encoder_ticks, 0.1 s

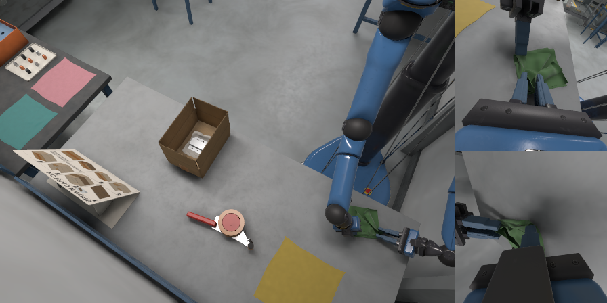R joints -13 31 46 34 -82 -16, 552 16 19, -17 52 -84, 34 -76 -55, 0. L joints 11 18 57 57 -92 77, 514 109 34, 0 -86 -52, -100 -5 9, 18. Torso joints 756. Base. Camera 962 -274 1239, -35 -25 -90, -50 86 -5
1903,2405,2573,2429,1113,1862,0,2172,2250,2702,2698,1006,2929,18,756,0,0,2048

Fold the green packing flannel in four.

1903,2406,2566,2427,1118,1860,0,2182,2246,2713,2696,995,2930,18,756,0,0,2048
